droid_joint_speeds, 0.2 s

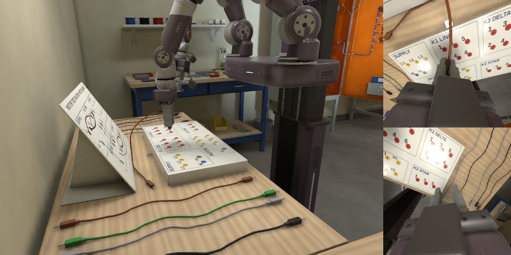R joints 7 17 20 133 -49 -2 4, 353 -218 1032, 20 1 -98, 61 -78 12, 30. L joints -21 42 24 88 3 27 -12, 445 35 953, -2 -2 -100, -50 -87 3, 12. Torso joints 833. Base. Camera 635 876 1210, -29 -90 -31, -95 32 -3

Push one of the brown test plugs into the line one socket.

[0.15, 0.71, -1.00, 0.11, 0.82, 0.66, 0.09, 0.68, 0.02, 0.25, 0.05, -0.16, -0.14, -0.18, 0.10, 1.00, 0.000, 0.000, 0.000, 0.00]
